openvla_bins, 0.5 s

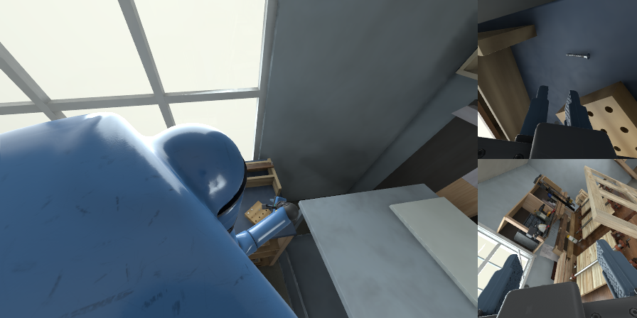R 482 557 -409, 40 67 -63, -67 68 30, 94. L 193 259 926, -15 11 98, -26 95 -15, 24. Base. Head 62 46. Camera 1762, 0 -69 -72

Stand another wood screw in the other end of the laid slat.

128 128 128 128 128 128 255 133 130 129 136 131 200 65 128 128 128 128 128
